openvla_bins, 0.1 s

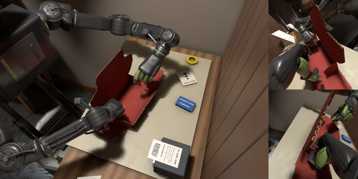R -106 108 970, -13 47 87, 55 -69 46, 0, tips 20 35 106, 20 49 106, 7 45 63, -10 44 57, -22 42 51. L 25 -47 992, -30 62 73, 53 -53 67, 35, tips 15 -13 112, 15 -82 113, 6 -43 74, -10 -41 65, -22 -39 59. Base. Camera 895, -3 -58 -81

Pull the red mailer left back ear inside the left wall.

128 128 128 128 128 128 0 128 128 128 128 128 128 128 128 128 128 128 128 128 128 128 133 124 132 116 121 127 102 128 128 128 128 128 128 128 128 128 128 128 128 128 128 128 128 128 128
